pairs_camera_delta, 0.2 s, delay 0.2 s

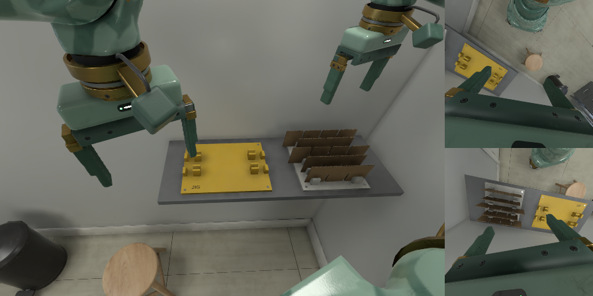R 269 -123 437, 0 70 72, -90 32 -31, 110. L -102 18 289, 0 70 72, -90 32 -31, 110. Base. Camera 547, 0 -70 -72

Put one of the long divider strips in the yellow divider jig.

R: position x=+2 y=+3 z=+15 rotation rx=-0.6 ry=-5.4 rz=-4.0 | L: position x=+0 y=+0 z=+0 | base forward=+0 left=+0 turn_left=+0.0
